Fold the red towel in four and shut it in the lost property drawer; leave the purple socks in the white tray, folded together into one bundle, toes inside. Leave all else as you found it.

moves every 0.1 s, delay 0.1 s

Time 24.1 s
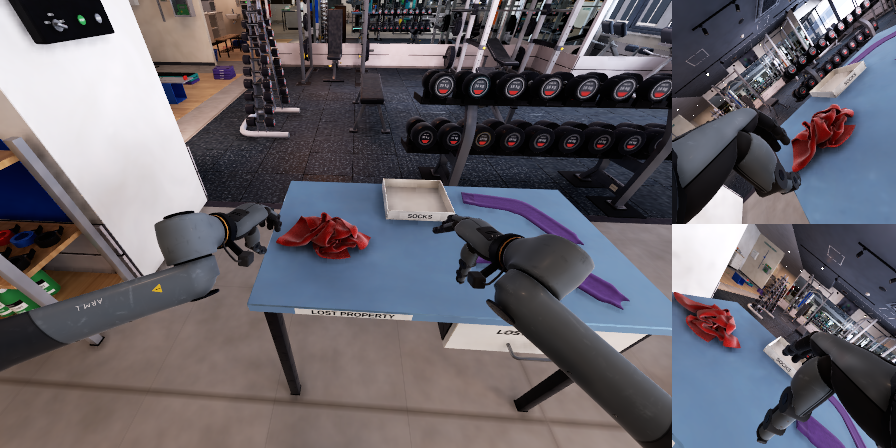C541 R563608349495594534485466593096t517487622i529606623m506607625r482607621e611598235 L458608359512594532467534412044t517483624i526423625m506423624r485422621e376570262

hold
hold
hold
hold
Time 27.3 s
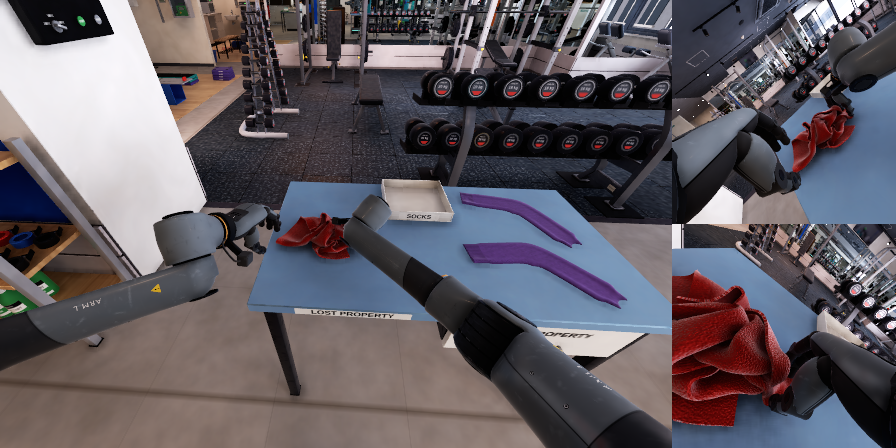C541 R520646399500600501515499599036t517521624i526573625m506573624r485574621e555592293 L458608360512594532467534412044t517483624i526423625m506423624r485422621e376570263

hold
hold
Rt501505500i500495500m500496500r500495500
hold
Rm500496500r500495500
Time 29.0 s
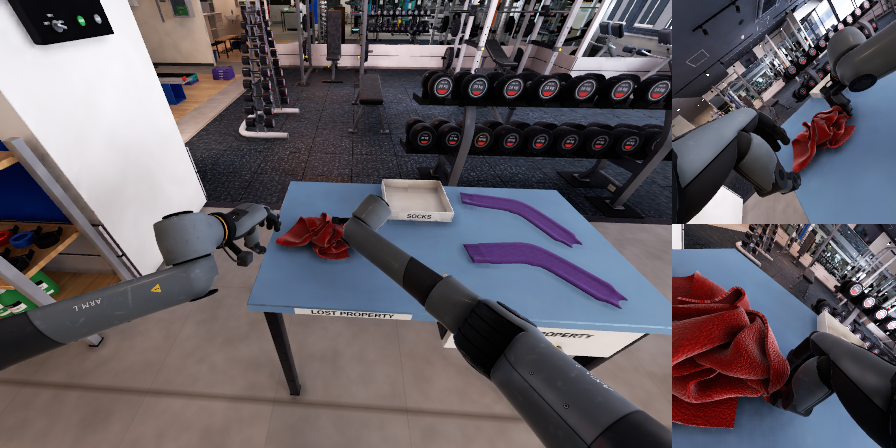C541 R520646399500600501515499599012t516525624i524555625m506553624r487549621e555592292 L458608359512594532467534412044t517483624i526423625m506423624r485422621e376570263

Ri499493498m500495500
Rt501510498m500499499
Rt502523494i499489496m500496498
Rt504535487i499483492m500493496
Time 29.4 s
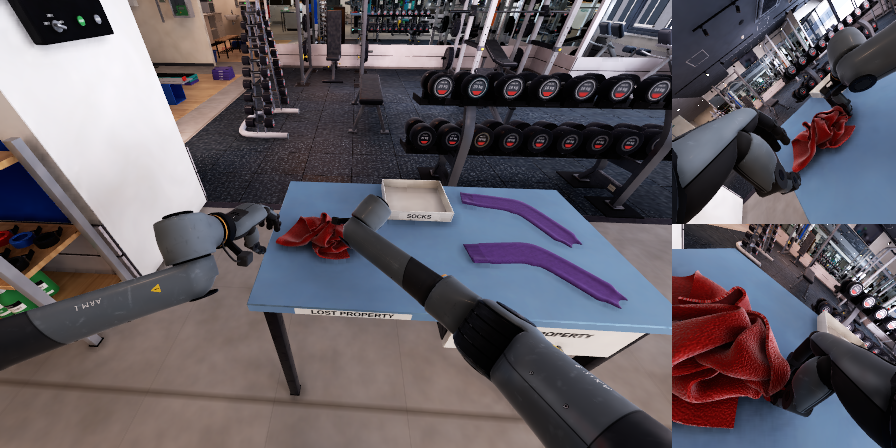C541 R520646399500600500515500599004t516529623i524550624m506549624r487548621e555592293 L458608359512594532467534412044t517483624i526423625m506423624r485422621e376570263

R502508500t505537484i498480490m500492495
Ri498479490m500492495
hold
Rt505536484i498479489m500491495
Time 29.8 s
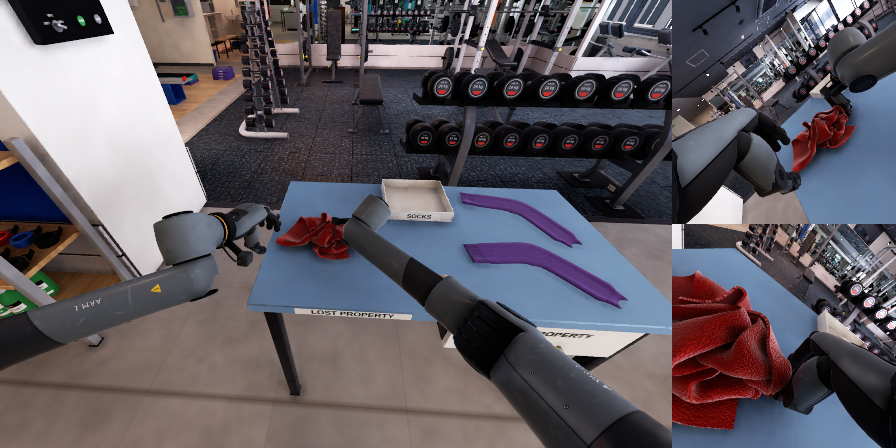C541 R520647399500600501515499599000t516531623i524548624m506548623r487548621e555592292 L458608359512594532467534412044t517483624i526423625m506423624r485422621e376570263

Ri498479489m500490496
Rm500490495
Rt506537484
Rt506537483m500490495
R502505499 Lt500497500i500503500m500502500r500502500
R502487499m500489495 Li500502500m500501500r500504500
R501465499 Lt500487498i499507499m500503500
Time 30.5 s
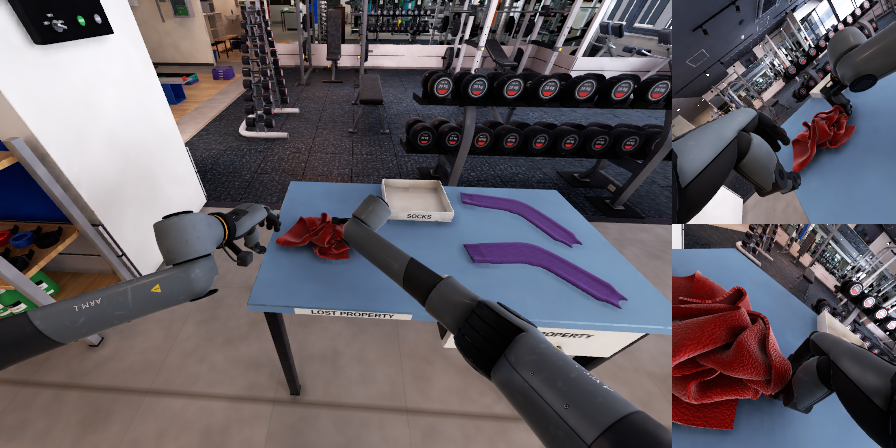C541 R520645398500600500515500599000t516532623i524549624m506547624r487548621e556592292 L458608359512594532467534412040t517481624i526425625m506424624r485424621e376570262

R497448499503498500500t506537483e516492504 Lt500498500i500502500m500503500
R493444497505496501500m500490494e517492503 Lt500492498i500505499r500501500
R490446495507495501500e514494502 Lt500504500i500499500
R489447495508494501500e512495501
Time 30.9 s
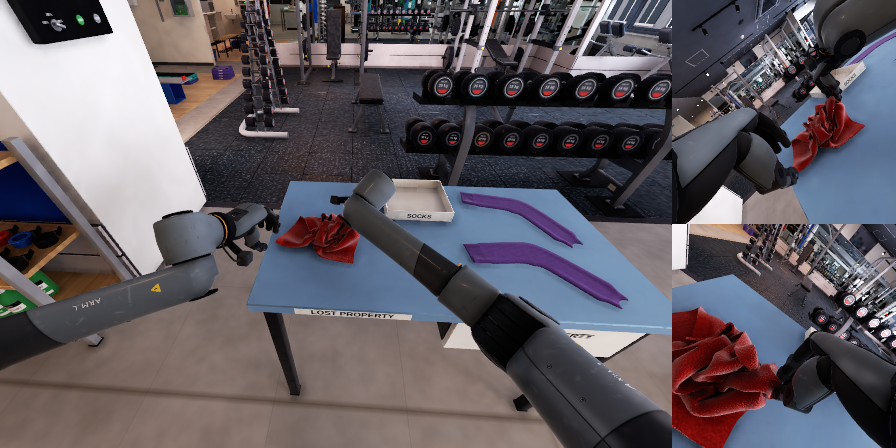C541 R517622397499600507510493599000t516532623i524549624m506547624r487548621e563589293 L458608359512594532467534412030t517474622i526430624m506427624r485426621e376570263

R488448496508494501500e510493502 Lt500505501
R488448496508493501500
R488447495509493502500
R489448495509494502500
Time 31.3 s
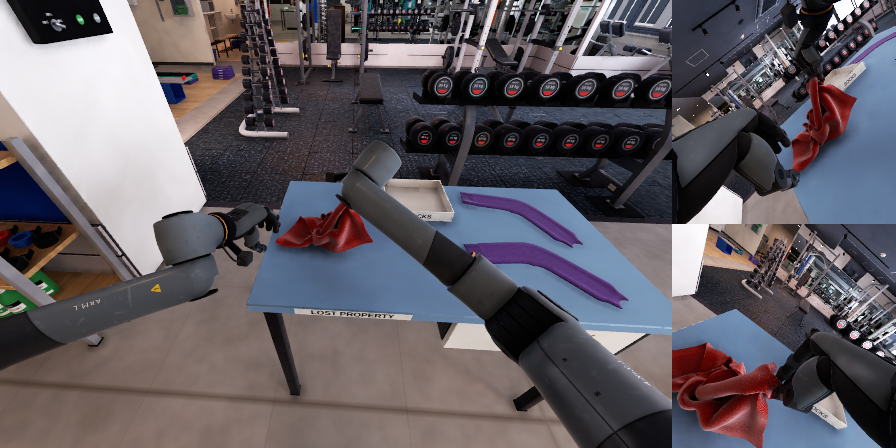C541 R512599396495598520501480598000t516533623i524549625m506547624r487548621e567586294 L458608359512594532467534412035t517479623i526428624m506427624r485426621e376570262

R488448495508494501500
R488448496508493501500t505537483
R488448496509493502500
R488449495509493502500e502483507
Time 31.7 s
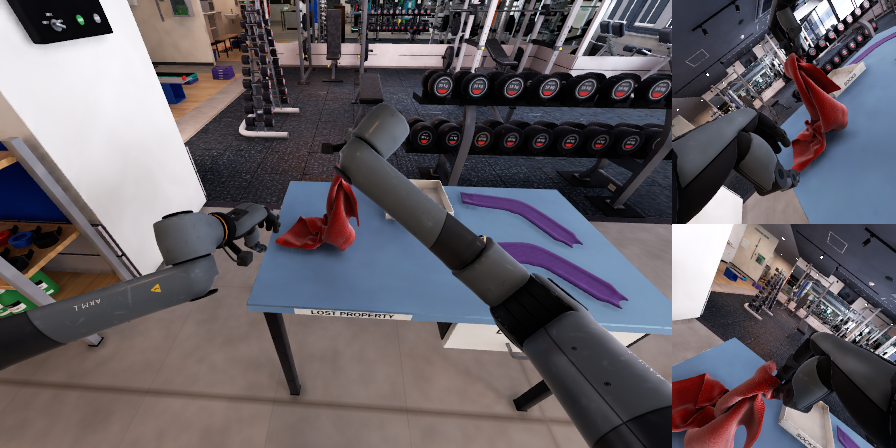C541 R507576394491594532492468594000t516533623i524550625m506548625r487548621e567581296 L458608359512594532467534412036t517479623i526428624m506427624r485426621e376570262

R488448495509493501500e502481507
R488447495509494501500
R488448495509494502500
R488448496509493502500
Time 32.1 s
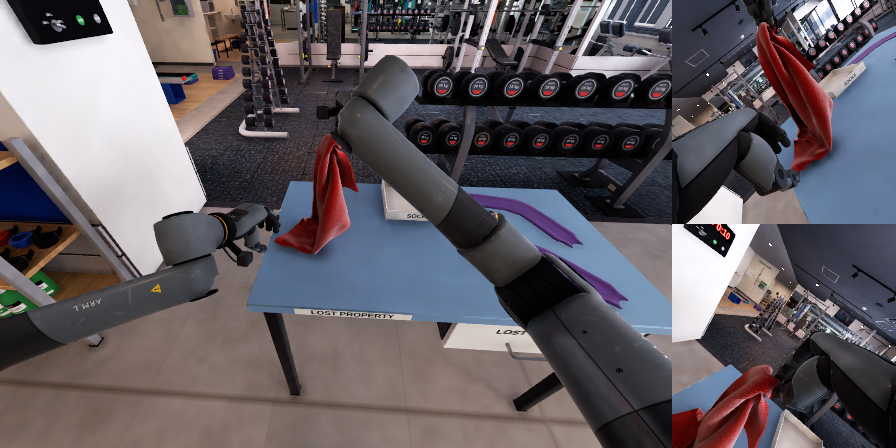C541 R501553393486589543484455588000t516533623i524550625m506548625r487548621e567573300 L458608359512594532467534412036t517479623i526428624m506427624r485426621e376570262

R488449496509493501500
R489448495508493502500
R489448495509493502500
R488448496509494502500
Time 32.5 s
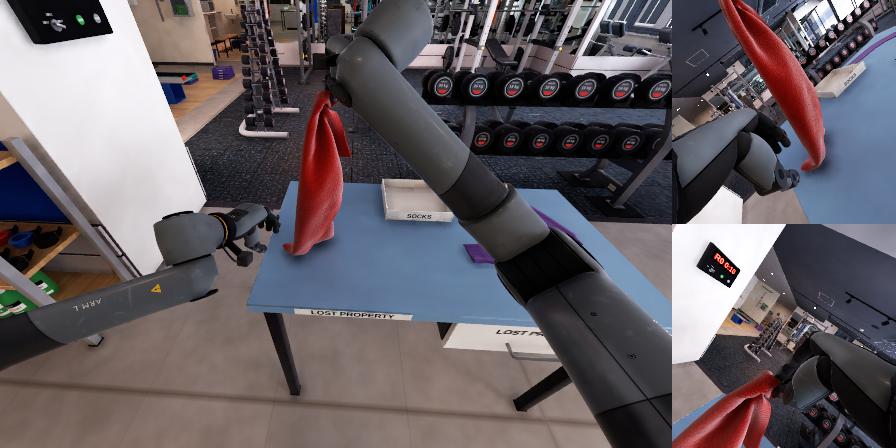C541 R496530391479583552476444579000t516534623i524550625m506548625r487548621e564563302 L458608359512594532467534412036t517479623i526428624m506427624r485426621e376570262

R488449496509494501500e495474504
R488448496509493501500
R489448496509493502500
R489451495509494502500
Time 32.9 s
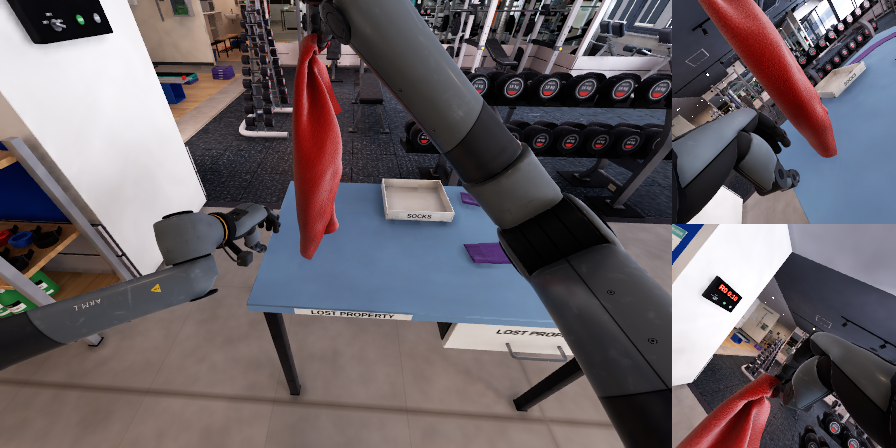C541 R490507390472575560470434568000t517534623i524550625m506548625r487548621e561551304 L458608359512594532467534412036t517479623i526428624m506427624r485426621e376570262

R493468496506496501500
hold
R501499501
hold
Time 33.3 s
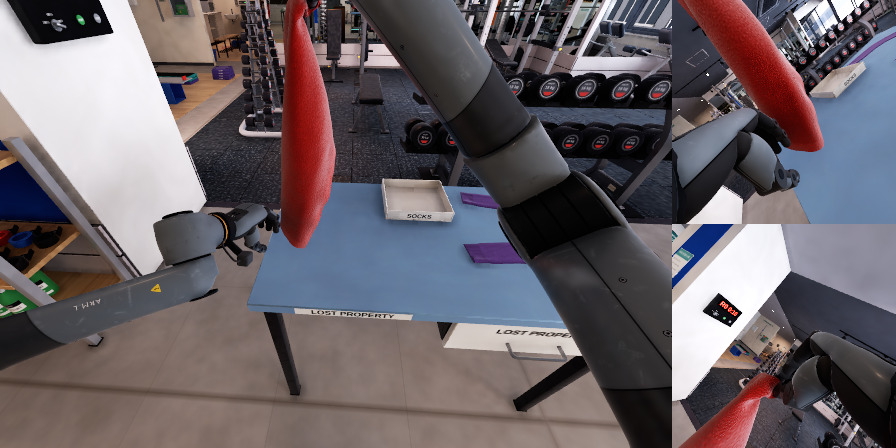C541 R488499390469572563468430564000t517534623i524550625m506548625r487548621e559547304 L458608359512594532467534412036t517479623i526428624m506427624r485426621e376570262

hold
R500500499
hold
hold
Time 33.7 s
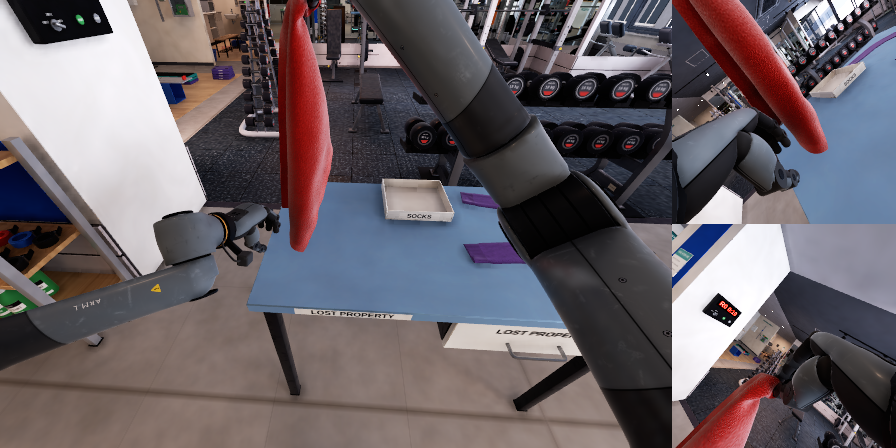C541 R488499390469571563468430564000t517534623i524550625m506548625r487548621e559547304 L458608359512594532467534412036t517479623i526428624m506427624r485426621e376570262

hold
hold
hold
hold
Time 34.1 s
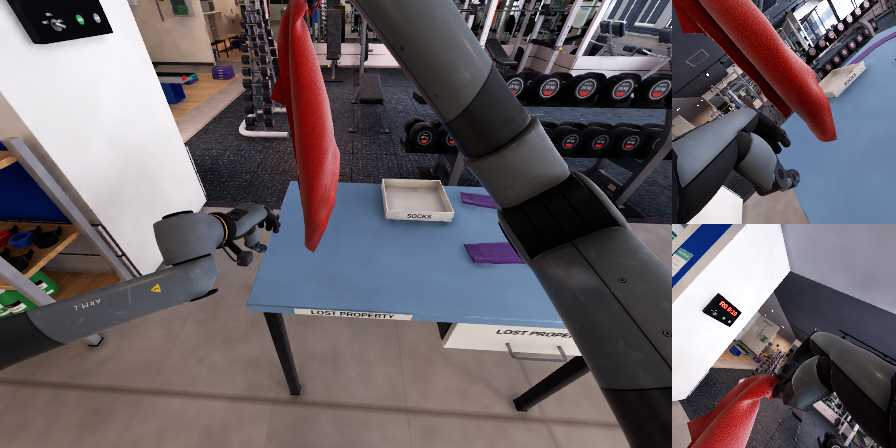C541 R488499390469571563468430564000t517534623i524550625m506548625r487548621e559547304 L458608359512594532467534412036t517479623i526428624m506427624r485426621e376570262

hold
hold
hold
hold
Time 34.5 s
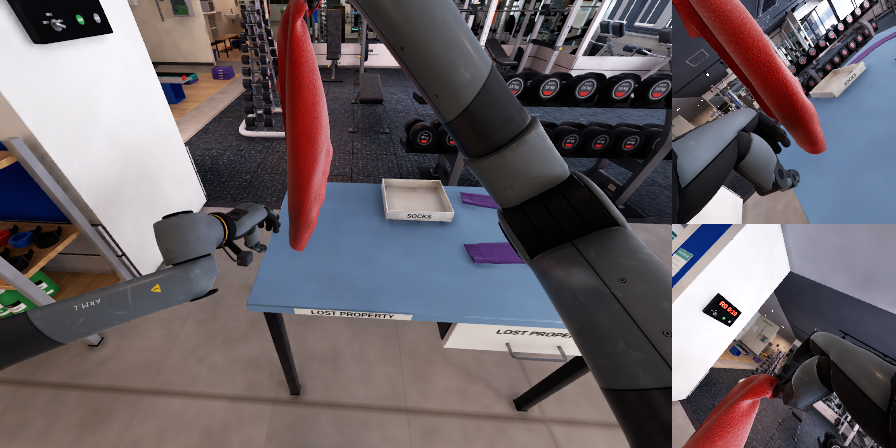C541 R488499390469571563468430564000t517534623i524550625m506548625r487548621e559547304 L458608359512594532467534412036t517479623i526428624m506427624r485426621e376570262

hold
hold
hold
hold
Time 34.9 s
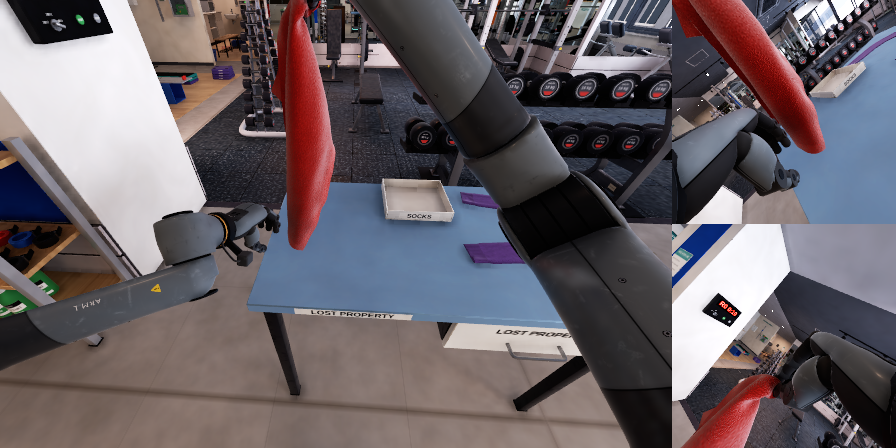C541 R488499390469571563468430564000t517534623i524550625m506548625r487548621e559547304 L458608359512594532467534412036t517479623i526428624m506427624r485426621e376570262

hold
hold
hold
hold
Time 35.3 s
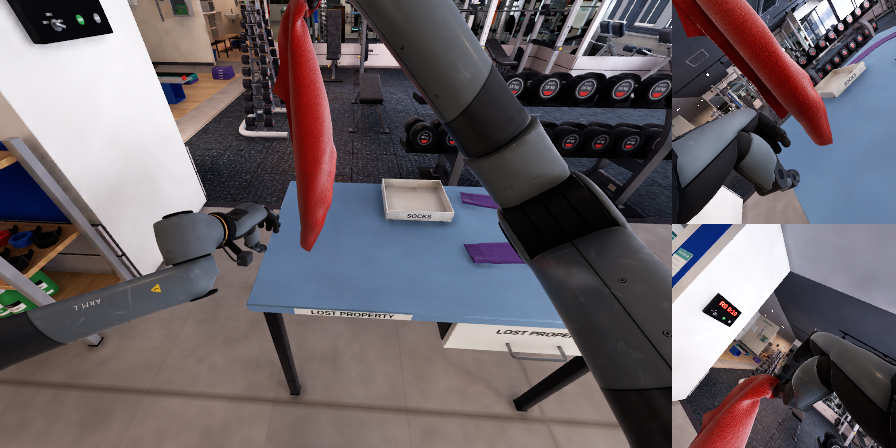C541 R488499390469571563468430564000t517534623i524550625m506548625r487548621e559547304 L458608359512594532467534412036t517479623i526428624m506427624r485426621e376570262

hold
hold
hold
hold
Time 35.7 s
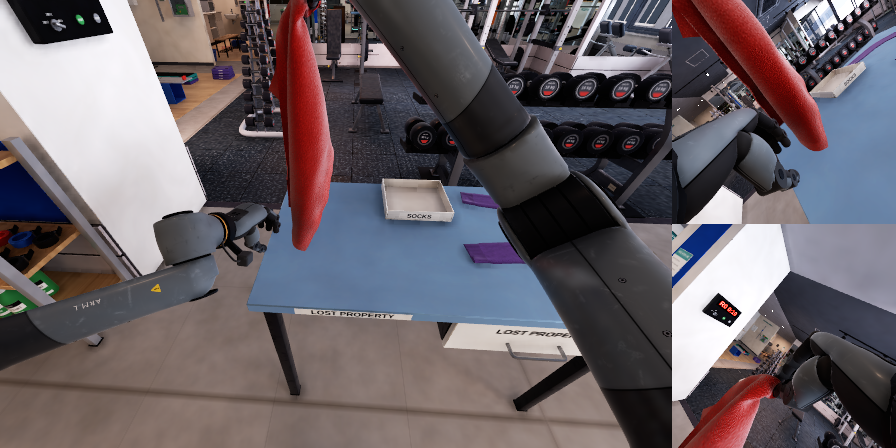C541 R488499390469571563468430564000t517534623i524550625m506548625r487548621e559547304 L458608359512594532467534412036t517479623i526428624m506427624r485426621e376570262

hold
hold
hold
hold
